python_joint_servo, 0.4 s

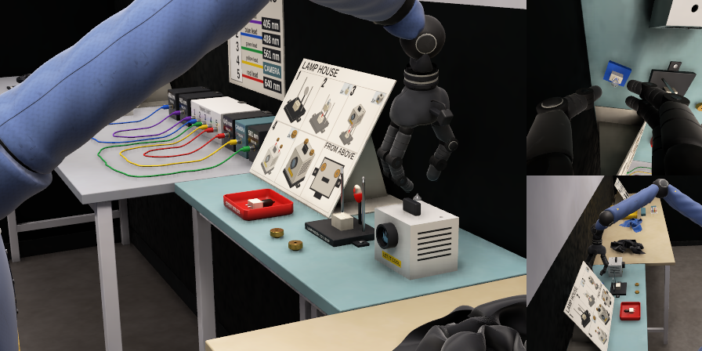R joints 128 12 -127 79 -54 40 -21, 912 12 110, 9 19 -98, -99 -6 -10, 41, tips 0 -32 177, 15 31 178, -15 31 178. Torso joints 449. Base. Camera 170 -1401 525, 29 92 -25, 95 -31 -3
arm.servo_j([2.231, 0.217, -2.223, 1.387, -0.938, 0.707, -0.374])
arm.gripper.move(0.041)
arm.move_thumb(0.000, -0.032, 0.177)
arm.move_index(0.015, 0.031, 0.178)
arm.move_middle(-0.015, 0.031, 0.178)
torso.move(0.449)
base.move(0.000, 0.000, 0.000)

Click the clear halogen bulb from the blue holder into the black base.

arm.servo_j([2.184, 0.224, -2.222, 1.399, -0.918, 0.656, -0.369])
